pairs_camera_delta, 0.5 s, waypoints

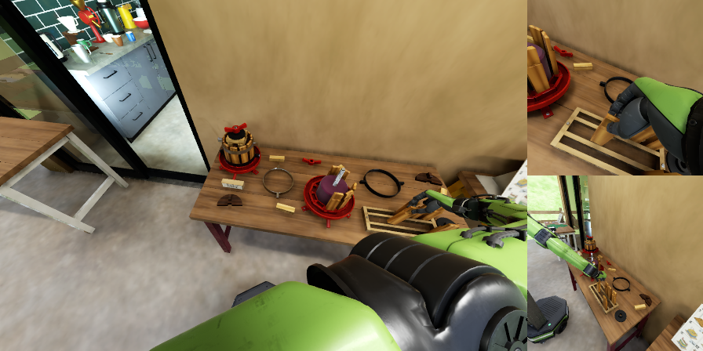R 606 133 709, -28 58 77, 16 -76 63, 6, tips 15 35 124, 24 56 126, 7 56 126, -10 42 56. Base. Head -23 53. Camera 817, 0 -61 -80

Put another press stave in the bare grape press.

position x=-107 y=-131 z=+86 rotation rx=+16.0 ry=+4.3 rz=+12.6 grip=-6 thumb thumb_x=+1 thumb_y=+13 thumb_z=-4 index index_x=-1 index_y=-7 index_z=-3 middle middle_x=-1 middle_y=-7 middle_z=-3 ring ring_x=+0 ring_y=-1 ring_z=+1 | head pan=+0.1 tilt=+0.0
